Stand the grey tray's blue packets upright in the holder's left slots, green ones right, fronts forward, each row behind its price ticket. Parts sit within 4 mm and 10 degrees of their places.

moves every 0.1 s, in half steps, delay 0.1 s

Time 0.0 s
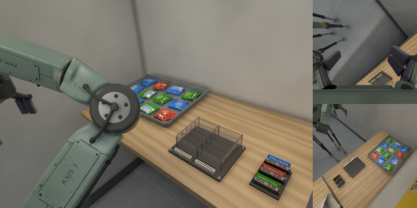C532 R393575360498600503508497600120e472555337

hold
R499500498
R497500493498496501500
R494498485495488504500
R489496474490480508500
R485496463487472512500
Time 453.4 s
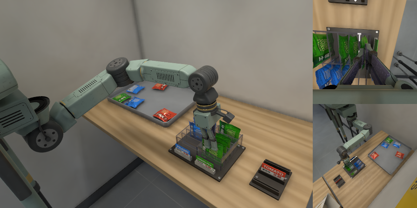C532 R532629383510599490433499425001e453577443

hold
hold
R500500500500500500508
hold
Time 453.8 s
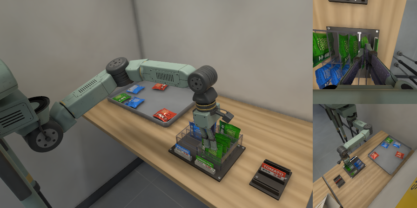C532 R532629383511599490433499425001e453577444

hold
hold
R500502500500500500512
hold
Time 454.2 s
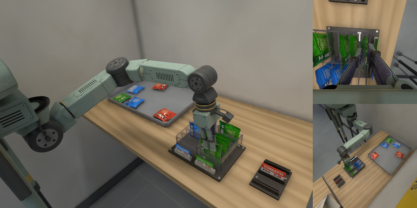C532 R532629384511599490433499425015e453577444

hold
hold
hold
hold
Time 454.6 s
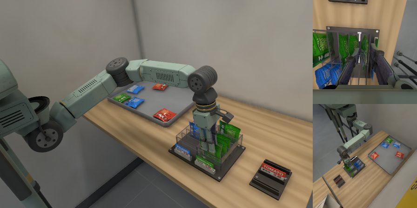C532 R532630384511599490433499425026e453577444

hold
hold
hold
hold
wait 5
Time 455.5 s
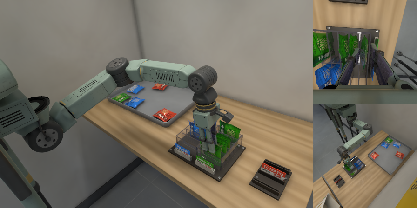C532 R532630384511599490433499425026e453577444

hold
hold
hold
R496500506503502503497
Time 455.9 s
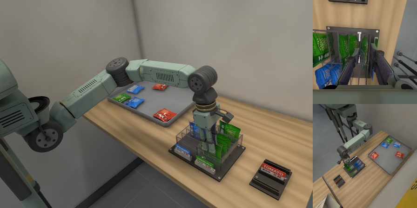C532 R532630384511599490433499425026e453577444

R492502512507504508500
R493504509
R497506503
hold
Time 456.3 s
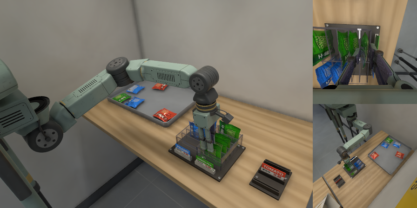C532 R531630385507599493432499427023e453577443

hold
R501500502500500500490
hold
R500498500
hold
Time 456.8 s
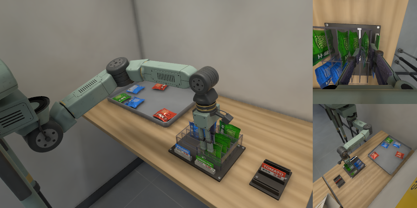C532 R531631385507599493432499427023e453577443

hold
hold
hold
hold
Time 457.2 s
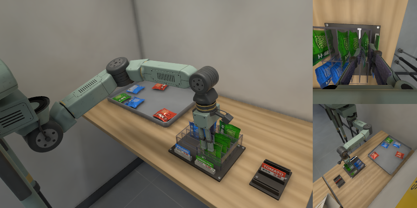C532 R531630385507599493432499427014e453577443

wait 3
R500498500
hold
R502498499
R504498498
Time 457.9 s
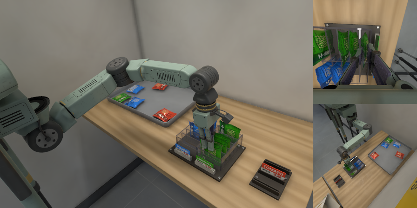C532 R531630385507599493432499427013e453577443

R503500497
hold
R502502499
R502502499
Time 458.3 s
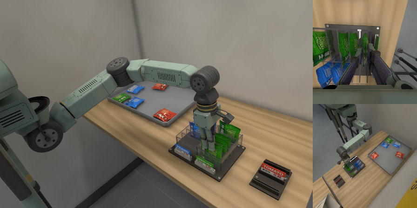C532 R531630385507599493432499427013e454577442

R500502500
hold
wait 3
R500498500
R500494500
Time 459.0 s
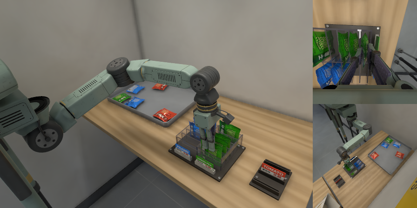C532 R531630385507599493432499427013e454577442

R500492500
hold
R500498500
hold
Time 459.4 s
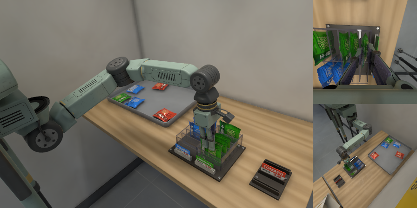C532 R531629385507599493432499427013e454576442

hold
hold
hold
hold
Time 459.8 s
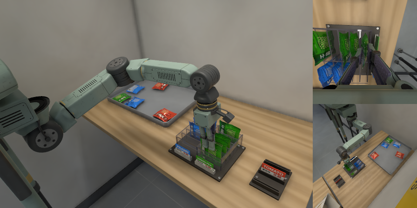C532 R531629385507599493432499427013e454576442

R500500500502500499509
hold
R500500500500500500500
R500500500
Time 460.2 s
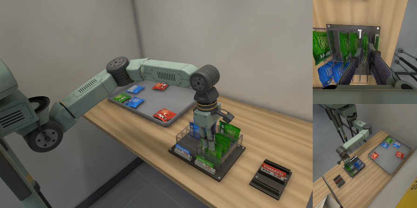C532 R531629385507600493432500427017e454576442

hold
hold
R500502500501500502500
R500508500503500503500
R500508500503500503486
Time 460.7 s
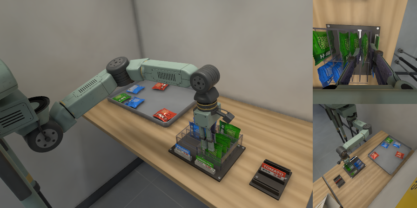C532 R531629385507600493432500427022e454576442

R500504500
hold
hold
hold
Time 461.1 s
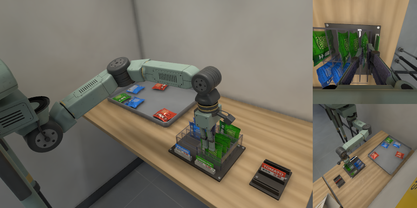C532 R531630385505600495432500427007e455576441

R500500500500500500497
R500498500
R500494500
R502492499
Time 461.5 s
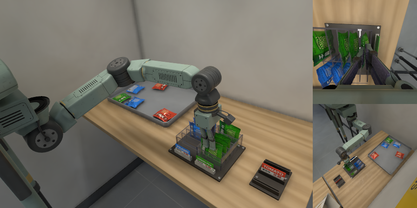C532 R531630385505600495432500427002e455576441

R503496497
hold
hold
hold
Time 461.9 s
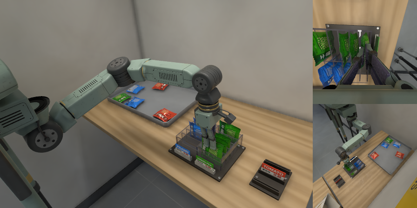C532 R532629384505600495432500427002e455576440

hold
hold
hold
hold
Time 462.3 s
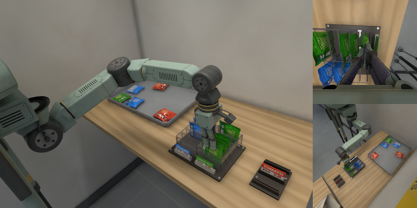C532 R532629384505600495432500427002e455576441

hold
hold
hold
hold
